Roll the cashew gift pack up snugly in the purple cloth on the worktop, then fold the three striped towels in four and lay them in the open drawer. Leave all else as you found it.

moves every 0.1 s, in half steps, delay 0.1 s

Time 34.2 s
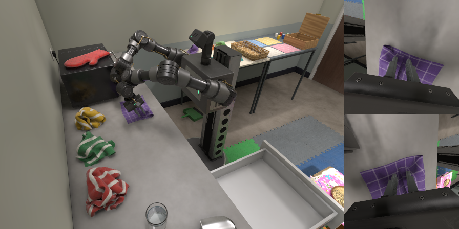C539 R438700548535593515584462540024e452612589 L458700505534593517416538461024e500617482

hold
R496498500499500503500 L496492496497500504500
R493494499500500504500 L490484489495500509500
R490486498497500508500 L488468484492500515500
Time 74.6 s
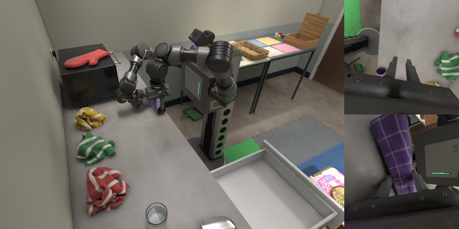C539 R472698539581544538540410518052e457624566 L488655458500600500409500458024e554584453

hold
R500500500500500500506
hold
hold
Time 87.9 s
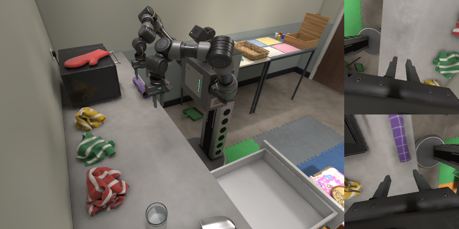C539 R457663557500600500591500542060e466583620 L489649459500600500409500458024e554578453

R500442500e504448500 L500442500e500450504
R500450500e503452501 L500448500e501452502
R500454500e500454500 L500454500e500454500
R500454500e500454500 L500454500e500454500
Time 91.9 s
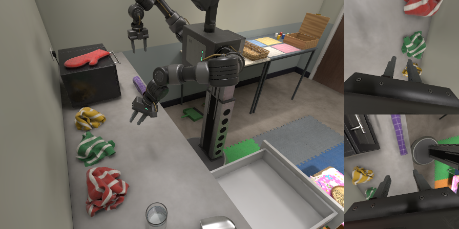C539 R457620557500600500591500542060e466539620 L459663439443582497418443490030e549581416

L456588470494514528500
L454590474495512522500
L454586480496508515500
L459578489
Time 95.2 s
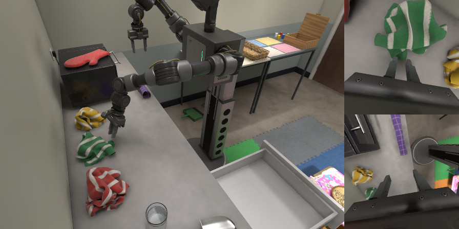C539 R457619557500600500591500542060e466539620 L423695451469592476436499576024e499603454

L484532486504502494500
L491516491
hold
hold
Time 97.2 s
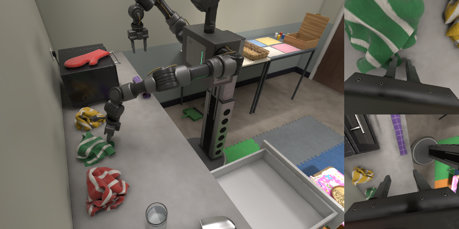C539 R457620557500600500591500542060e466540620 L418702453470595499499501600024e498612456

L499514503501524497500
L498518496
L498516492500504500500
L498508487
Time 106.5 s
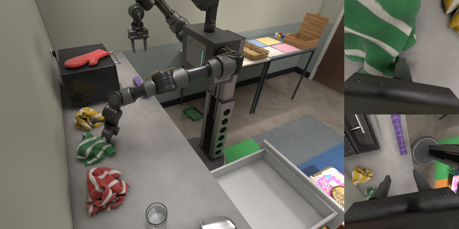C539 R457619557500600500591500542060e466540620 L417706451472596505517500599000e496618460

L501472502e502486495
L501482502
L501492502
hold
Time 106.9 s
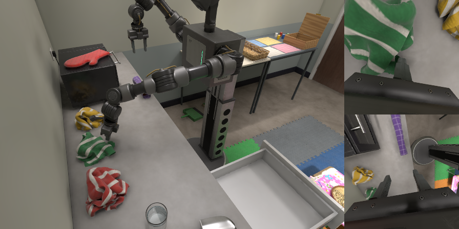C539 R457619557500600500591500542060e466539620 L417701452472596505517500599000e497615458

hold
hold
L498500492500500500534
L497502486
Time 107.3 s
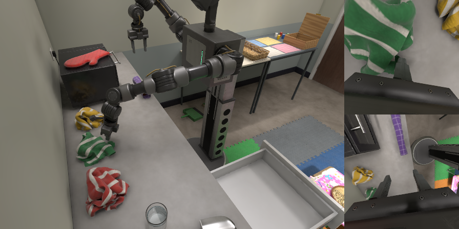C539 R457620557500600500591500542060e466539620 L417701452472596505517500599000e497615458

L498510487
L499516494
L499520498
L499518498
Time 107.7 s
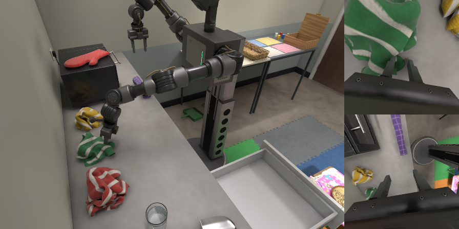C539 R457619557500600500591500542060e466539620 L417702450472596505517500599033e496617460

hold
L502504499
hold
hold
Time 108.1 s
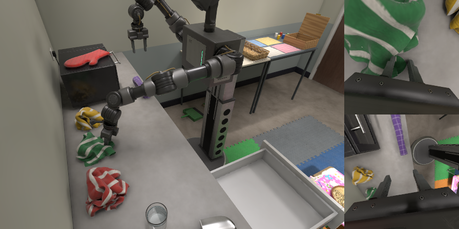C539 R457619557500600500591500542060e466539620 L417705450472596505517500598034e496619461

hold
L499500498496500502490
L498500496492500502500
L500498496490500503500
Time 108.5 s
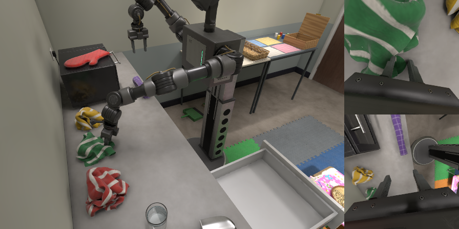C539 R457620557500600500591500542060e466539620 L417705449471596504517501598034e496619460

L500498496489500501500
L499498494490500503500
L498498496492500502500
hold
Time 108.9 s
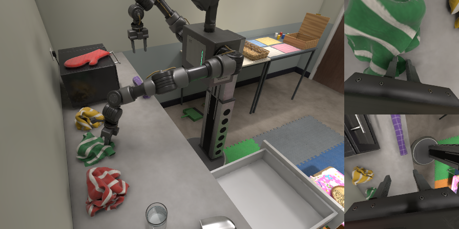C539 R457619557500600500591500542060e466539620 L417705448470595497517508598024e496617460

hold
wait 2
L498502501
L498504501
L498506501
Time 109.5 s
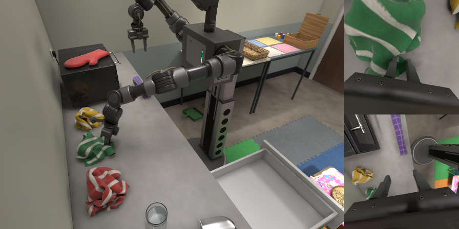C539 R457619557500600500591500542060e466539620 L416705448470595496517510598024e496617460

L500506500
L499506498
L499506498
hold
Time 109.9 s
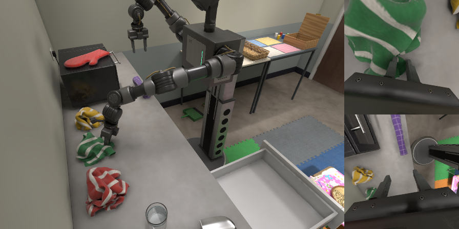C539 R457619557500600500591500542060e466539620 L416706448470595496517510598024e496618461

hold
hold
L500506500497500499494
hold
L500506500500500500500
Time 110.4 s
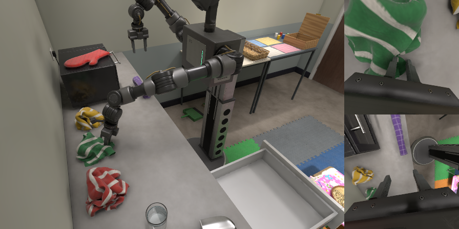C539 R457619557500600500591500542060e466539620 L416706448470595496517510598024e496618461

L499506498500500500494
hold
L502506499500500500496
hold
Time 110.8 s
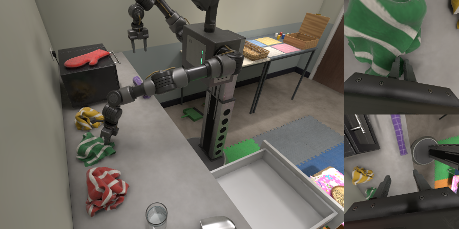C539 R457619557500600500591500542060e466539620 L416706448470595495517510598012e496618461

L500506500500500500497
L500508500
hold
hold
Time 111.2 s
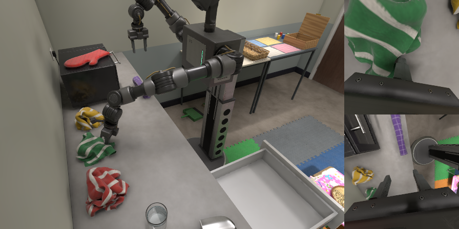C539 R457619557500600500591500542060e466539620 L416706448470595495517510598000e496618461

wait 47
L501492502
L502476504
L503454505500498500500
L505440506502494499500
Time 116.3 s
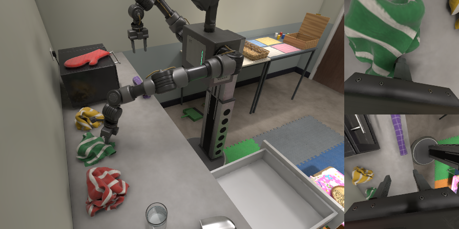C539 R457620557500600500591500542060e466539620 L416705448470595495517510598000e496617460

L512448505504482500500
L515468499507470501500
L516484497509464500500
L515492495509462500500
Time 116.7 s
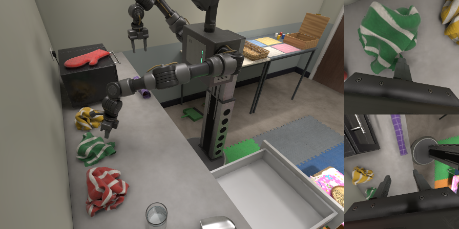C539 R457619557500600500591500542060e466539620 L417695449470595495509508599000e498609456

L517492494509462500500
L517492494507462501500
L517490494507462501500
L518490496509462500500
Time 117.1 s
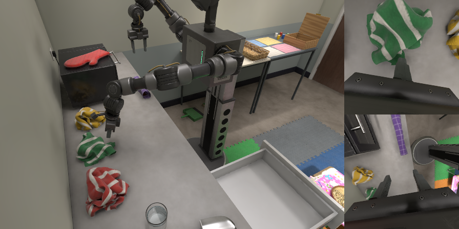C539 R456620557500600500591500542060e466539620 L420693448471596493483502599000e500608452

L517490494510462502500
L515492495510462502500
L517492494509462500500
L516490497509462500500
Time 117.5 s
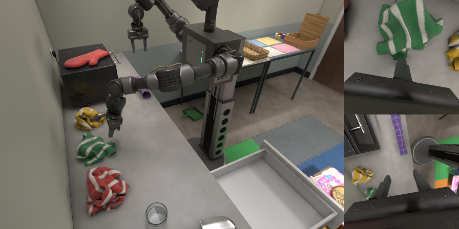C539 R457619557500600500591500542060e466539620 L424691447473596491455496589000e502607449

L517490494509462500500
L517490494507462501500
L516492497507462501500
L515492495509462500500
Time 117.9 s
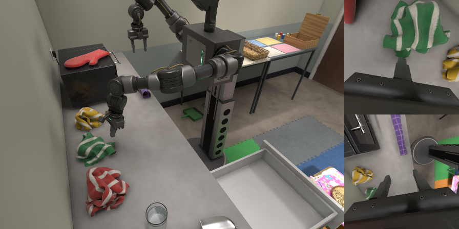C539 R457619557500600500591500542060e466539620 L427689446475596490433490574000e504607447

L513494494510462502500
L509496491508462503500
L505500491508462503500
L502500490509462505500
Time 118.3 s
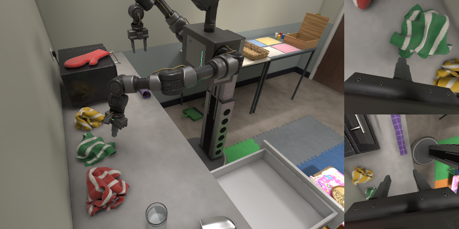C539 R457619557500600500591500542060e466539620 L430688444477597489416486552000e505608445

L502502490509462505500
L504502489509462505500
L504502489509462505500
L502500490509462505500
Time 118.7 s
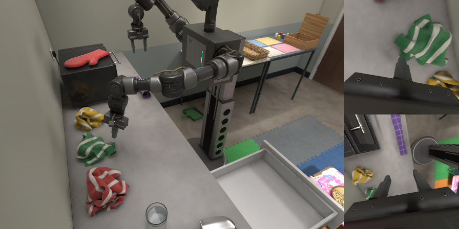C539 R457620557500600500591500542060e466539620 L430688442477597489406481527000e505610444

L502500490509462505500
L502500490509462505500
L502502490509462505500
L502502490509462505500
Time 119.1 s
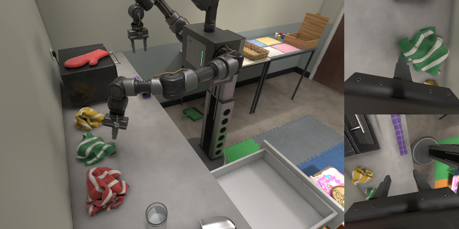C539 R457619557500600500591500542060e466539620 L431688440477597489403477501000e506611443

L502502490509462505500
L502500490509462505500
L502500490509462505500
L504500489509462505500
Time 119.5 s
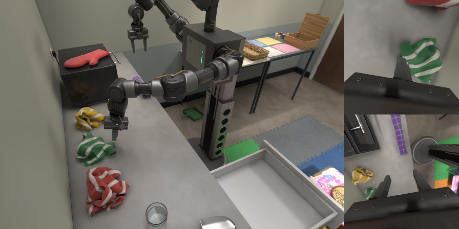C539 R457619557500600500591500542060e466539620 L431689438477597489407475474000e506613442

L504502489509462505500
L502502490509464505500
L502502490509468505500
L501500493506472504500
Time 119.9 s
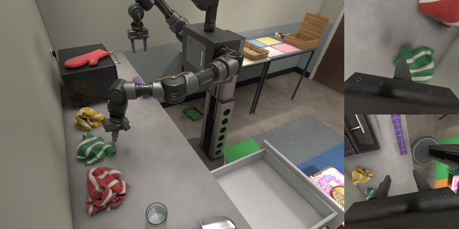C539 R457619557500600500591500542060e466539620 L431689436477597489418474449000e507615442

L502500495505478502500
L501500497503486501500
L501500497503492501500
hold
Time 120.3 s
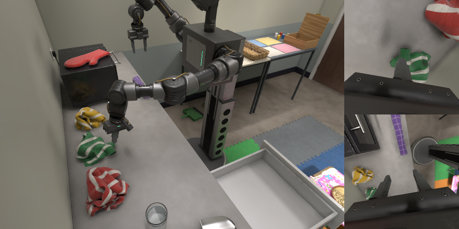C539 R457619557500600500591500542060e466539620 L432689435477597489428475436000e507616442

hold
hold
L501504497500500500540
L498510492500500500540
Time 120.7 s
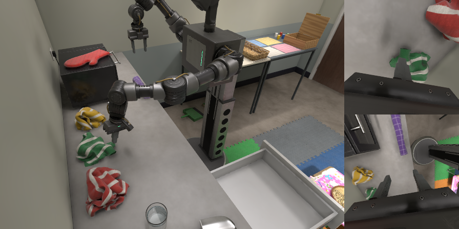C539 R457619557500600500591500542060e466539620 L432689435477597489429476434000e507616441

L497520486500500500540
L497526484500500500540
L495530485500500500531
L493530486
